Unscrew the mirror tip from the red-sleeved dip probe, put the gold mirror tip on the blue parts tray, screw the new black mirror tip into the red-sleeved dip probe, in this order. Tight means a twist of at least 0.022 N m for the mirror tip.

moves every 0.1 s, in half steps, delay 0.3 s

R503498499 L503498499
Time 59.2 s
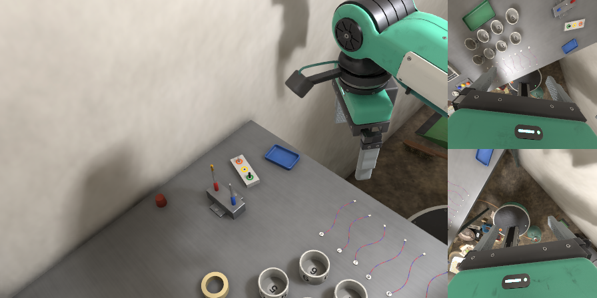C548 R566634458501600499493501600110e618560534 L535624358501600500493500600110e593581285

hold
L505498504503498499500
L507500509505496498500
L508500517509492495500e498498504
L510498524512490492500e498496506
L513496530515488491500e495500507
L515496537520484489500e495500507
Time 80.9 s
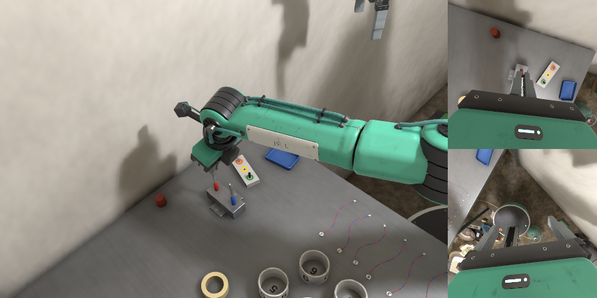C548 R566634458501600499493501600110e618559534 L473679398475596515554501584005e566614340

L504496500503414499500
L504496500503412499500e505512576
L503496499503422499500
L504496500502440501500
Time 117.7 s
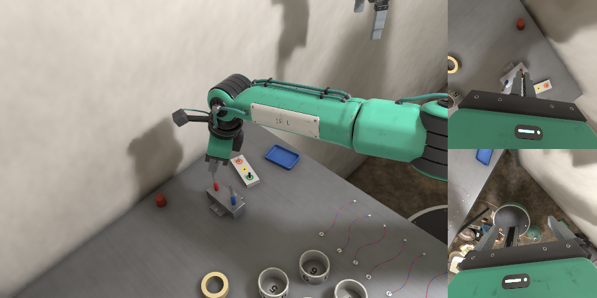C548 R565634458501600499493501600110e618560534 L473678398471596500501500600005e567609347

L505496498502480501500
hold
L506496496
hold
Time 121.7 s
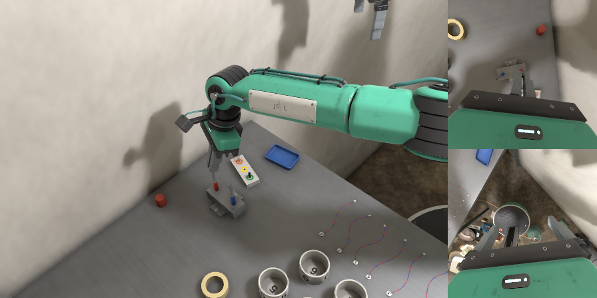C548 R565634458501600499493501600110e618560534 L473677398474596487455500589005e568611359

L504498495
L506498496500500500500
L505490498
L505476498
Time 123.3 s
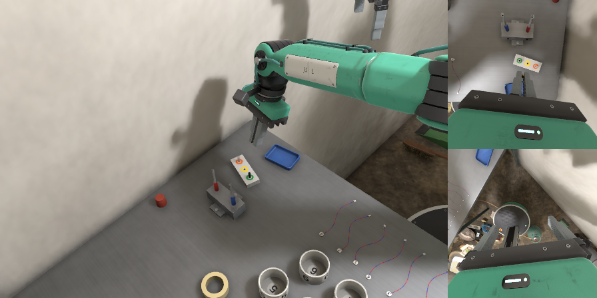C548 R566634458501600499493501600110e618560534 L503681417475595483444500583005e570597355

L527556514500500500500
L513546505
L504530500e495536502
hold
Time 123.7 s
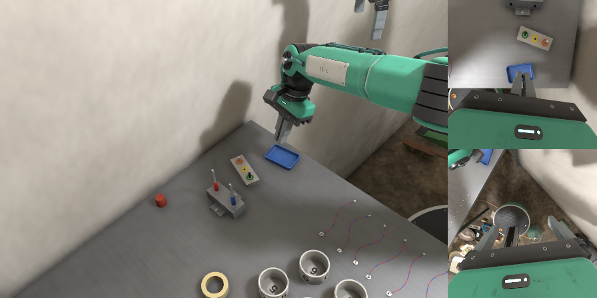C548 R566634458501600499493501600110e617560534 L515692424474595482444501583005e569603358

L502500496
hold
hold
hold
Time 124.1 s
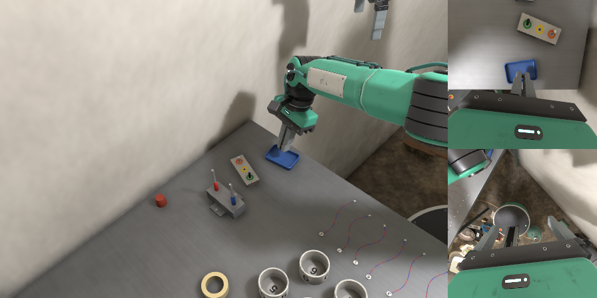C548 R565634458501600499493501600110e618560534 L516697425474595482444501583005e568607357

hold
L501498498
L498498499
hold
L503498499
hold
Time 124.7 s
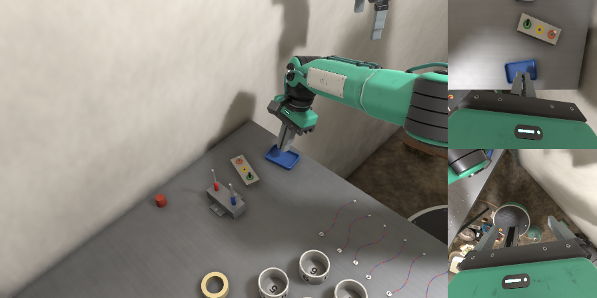C548 R566634458501600499493501600110e618560534 L516697425474595482444501583005e568607358

L502498496
L501506492
L503516488
L504520491
L502516496
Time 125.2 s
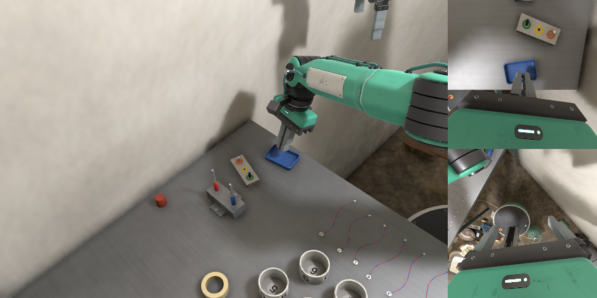C548 R566634458501600499493501600110e618560534 L515698425474595482444501583005e568607358

L501512498
L503508499500500500510
hold
L503500497
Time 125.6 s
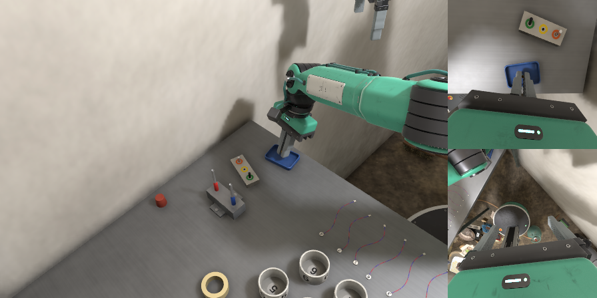C548 R565634458501600499493501600110e618560534 L515702423474595482444501583005e568610357

hold
hold
hold
L501476498
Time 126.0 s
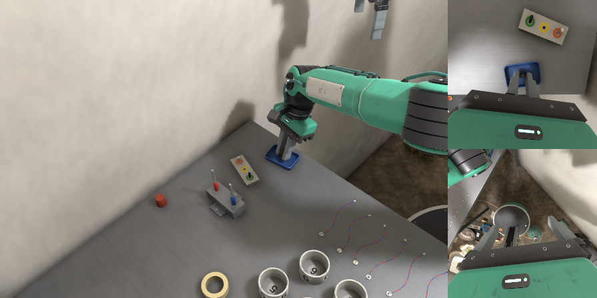C548 R566634458501600499493501600110e618560534 L515703423475595482444501583015e568611357

L495456496500500500503
L479446482e503474488
L459446468502500501506e500478485
L439458454503500499500
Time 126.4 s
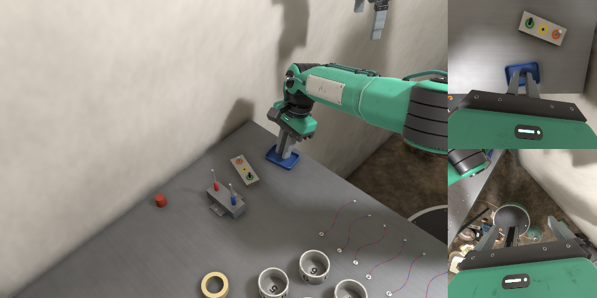C548 R565634458501600499493501600110e618560534 L515699423475595482444501583016e568608356

L429474448
L432492449
L444502457
L470514474500500500500
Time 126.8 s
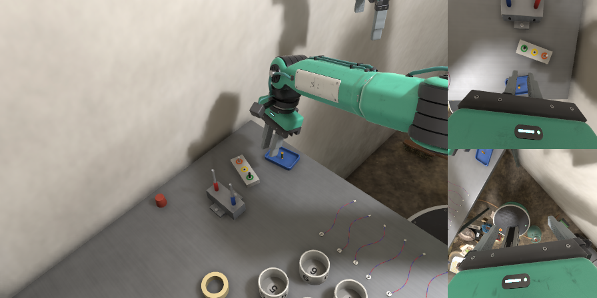C548 R566634458501600499493501600110e618560534 L502690415475595483445500583022e568607352

L489520489
L499514497
L501502498
hold
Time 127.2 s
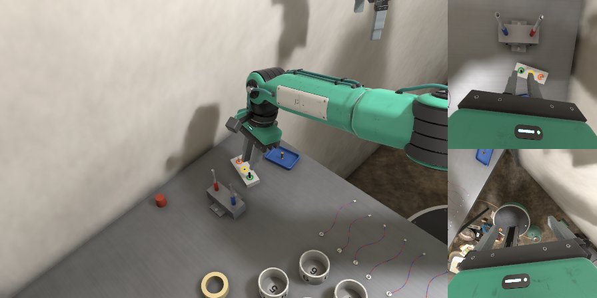C548 R566634458501600499493501600110e618560534 L494693409476596483445501583022e567612351

hold
L502510494e502504505
L503524493502500501494
L504526495
L503526497500500500496
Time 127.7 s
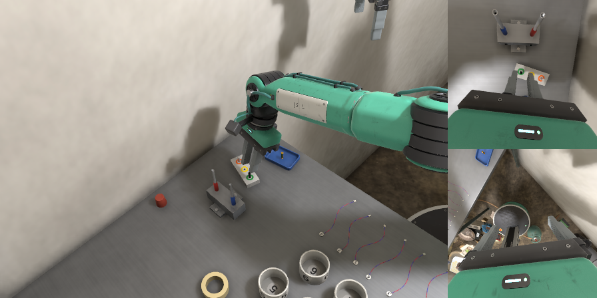C548 R566634458501600499493501600110e618560534 L494694409476596483445500583022e567612351

L503522499
L503514499
hold
L503500497
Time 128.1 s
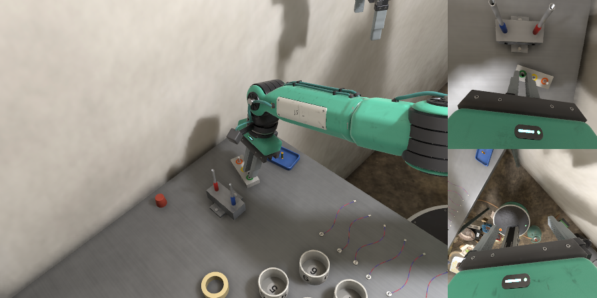C548 R565634458501600499493501600110e618560534 L494700408476596484445500583014e567616352

L503498497500500500485
hold
hold
hold
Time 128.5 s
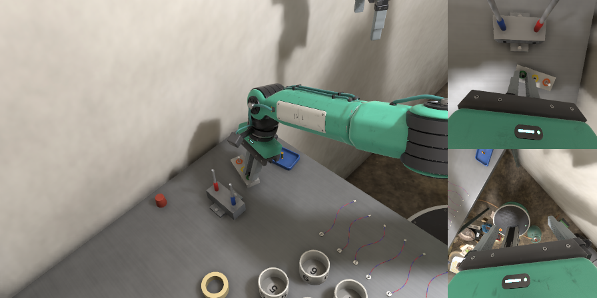C548 R566634458501600499493501600110e618560534 L494702408476596484445500583006e567616352

hold
hold
L503484499
L501466498
L494448493
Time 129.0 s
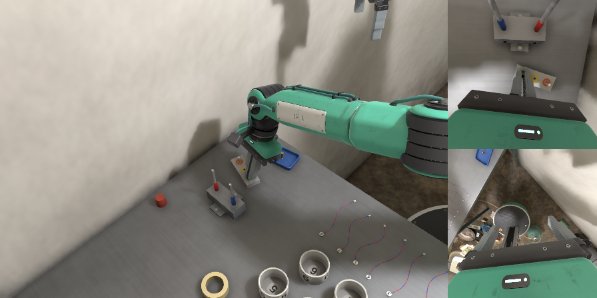C548 R566634458501600499493501600110e618560534 L494702408476596484445500583005e567616352

L487436490e504470502
L471428481
L455424474
L444430468
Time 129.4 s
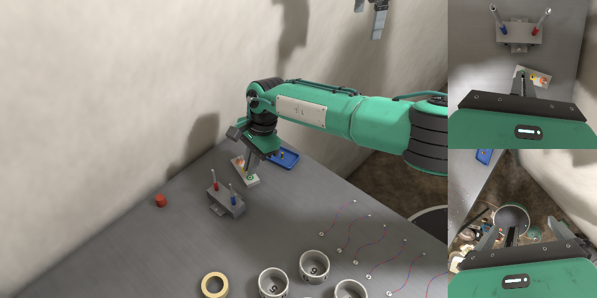C548 R566634458501600499493501600110e618560534 L492694407476596484445500583005e567611351

L442436467
L446452468
L456470475
L477494484
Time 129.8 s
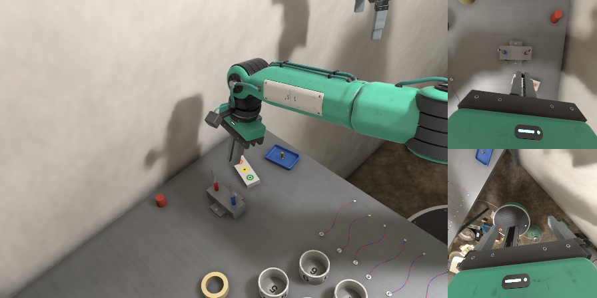C548 R566634458501600499493501600110e618560534 L481678402476596484445500583005e567609354

L495512491
L502512494
hold
hold
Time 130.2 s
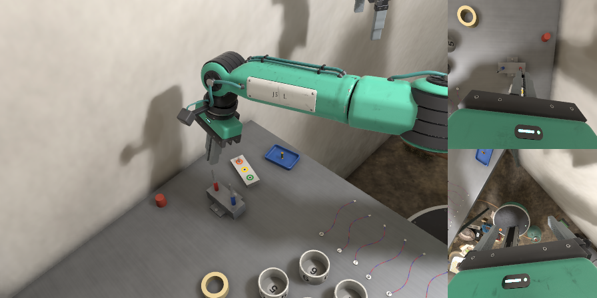C548 R565634458501600499493501600110e618560534 L473674398476596484445500583005e568614362

hold
hold
hold
L508498497
hold
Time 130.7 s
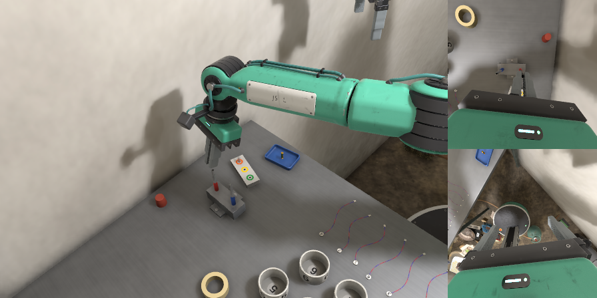C548 R566634458501600499493501600110e618560534 L473675398476596484445500583005e568614362

hold
hold
L506502496
L506506496
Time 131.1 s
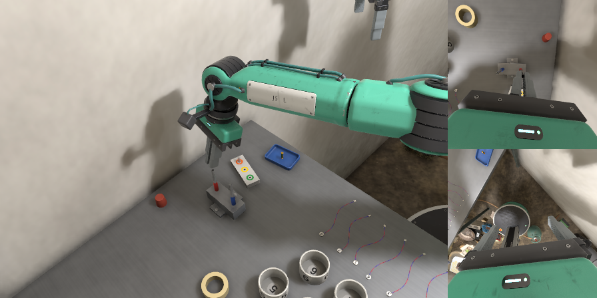C548 R566634458501600499493501600110e618560534 L473675398476596484445500583005e568614361

L506506496
L506506496
L506506496
L505506498
L503504497
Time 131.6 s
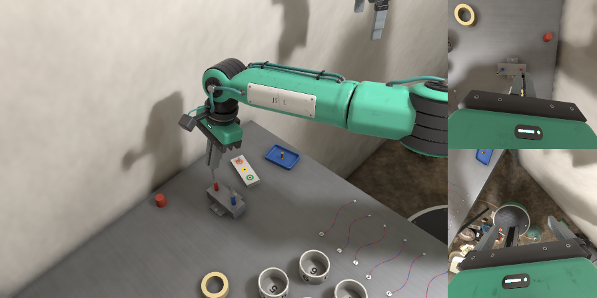C548 R565634458501600499493501600110e618560534 L473676398476596484445500583005e568614360

L504502495500502500500
L506500496500516500500
L506498496500532500500
L504498495500558500500e496482453
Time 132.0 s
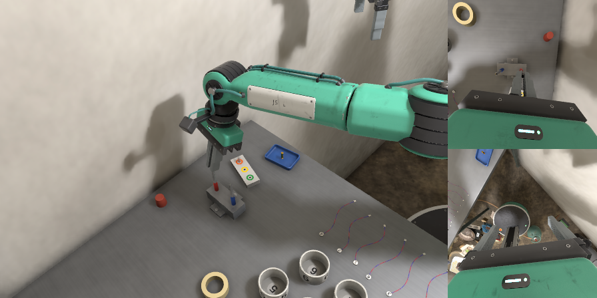C548 R565634458501600499493501600110e618560534 L473678398476596484445500584006e568615360

L504498495500580500500
L504498495499588502500
L504498495497590501500
L504498495497590501500
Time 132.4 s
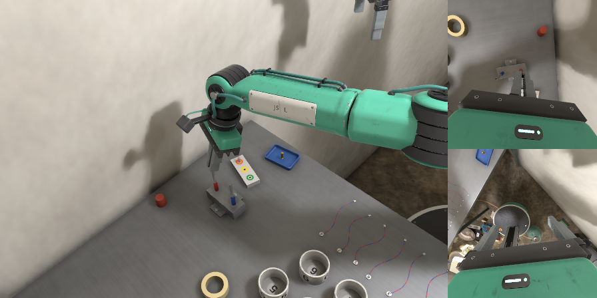C548 R566634458501600499493501600110e618560534 L473678398472596493476500597005e567611348

L504498495497590501500e499522487
L504498495497592501500
L504498495497588501500
L505498493499570502500
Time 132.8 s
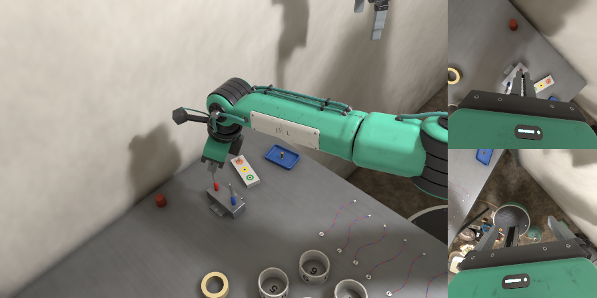C548 R565634458501600499493501600110e618560534 L473678398473596511536500593005e566614340

L505498493499550502500
L505496493499528502500
L505492493
hold
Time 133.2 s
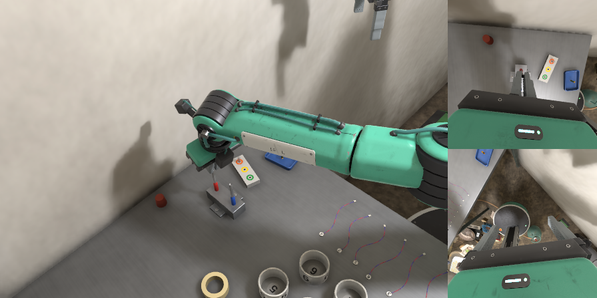C548 R565634458501600499493501600110e618560534 L473678398486595526587500550005e566620343

hold
hold
L505490493498498499510
hold
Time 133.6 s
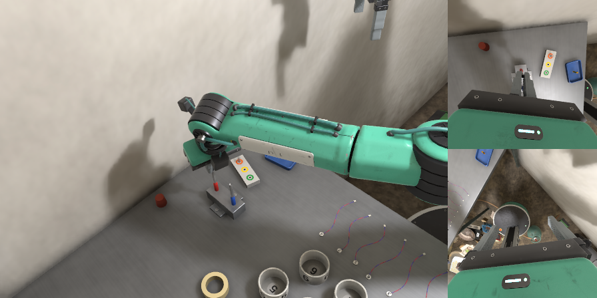C548 R565634458501600499493501600110e618560534 L473678398487595527590500543005e566620344

hold
hold
L503500499500486500500
L504500500502458501500
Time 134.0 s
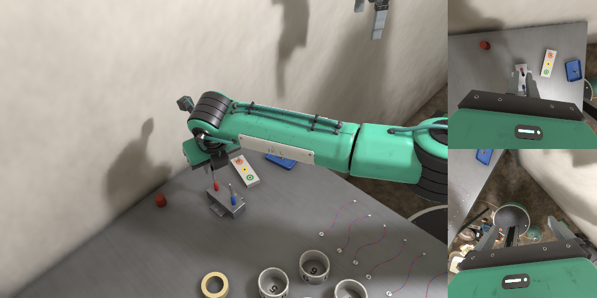C548 R566634458501600499493501600110e618560534 L473677397488596526590500543015e566620345

L504498500502432501500e502476470
L505496498500412500500
L504496500501402498500
L504500502503400499500
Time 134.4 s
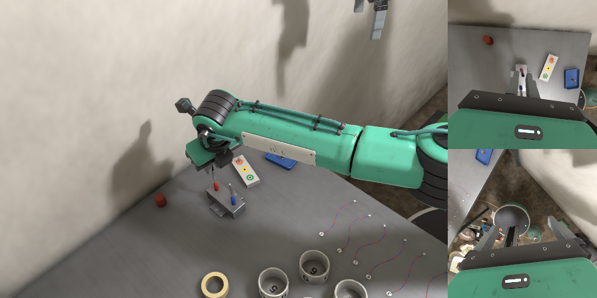C548 R565634458501600499493501600110e618560534 L473678397482596523578500562015e566619341

L504500500502400501500e500486550
Re495500496 L503500499500398500500
L503498499501406498500
L504498500501422498500
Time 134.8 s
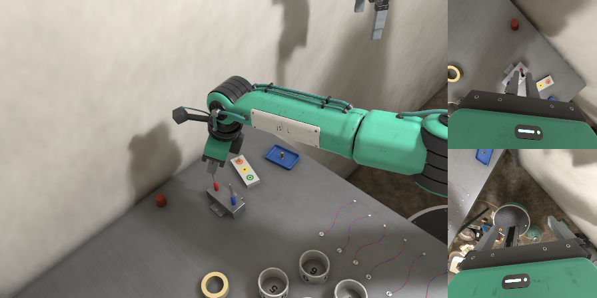C548 R565634458501600499493501600110e618561534 L474678398471596502506500600015e567611344

L506502496500442500500
L506498496500464500500
L504498495500482500485
hold
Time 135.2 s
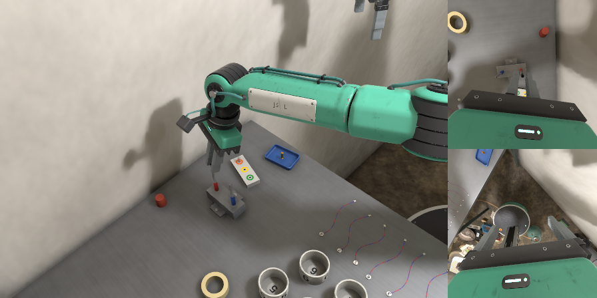C548 R566634458501600499493501600110e618560534 L473678398475596485448500586015e568614360

hold
hold
L505498498500514500500
L507498499499540502500
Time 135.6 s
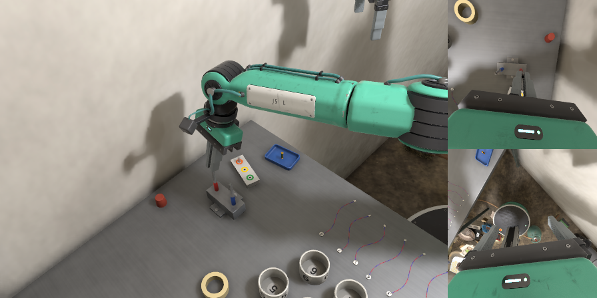C548 R566634458501600499493501600110e618560534 L473678398477596483442500581005e569616363

L505498498501570503500
L506498496500596500500
L506498496498608499500e494502437
L505498498498610499500
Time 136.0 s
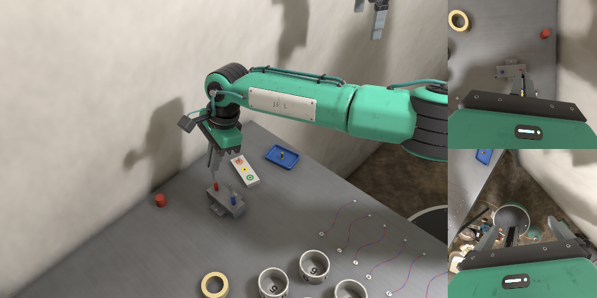C548 R565634458501600499493501600110e618560534 L473678398472595491468500595005e567612352

L505498498497608501500
L506498496497604501500
L506498496497596501500e499532523
L506498496499578502500
